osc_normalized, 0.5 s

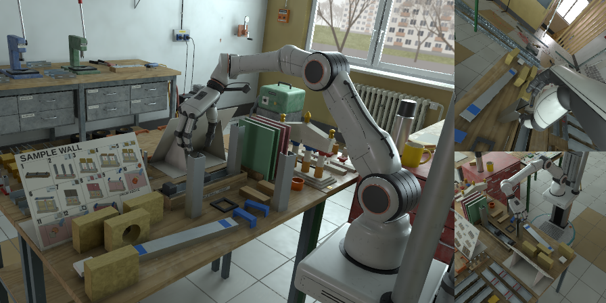R 702 0 285, -1 0 -100, 15 99 0, 65, tips 21 23 177, 34 109 178, 9 109 178, -14 58 93, -30 55 85. Base. Camera -141 936 759, 56 -74 -36, -77 -63 9

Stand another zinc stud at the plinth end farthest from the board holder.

[0.008, -0.007, -0.101, 0.003, -0.005, 0.000, 0.05, 0.000, 0.000, 0.000, 0.000, 0.000, 0.000, 0.000, 0.000, 0.000, 0.000, 0.000, 0.000, 0.000, 0.000, 0.000, 0.000, 0.000, 0.000]
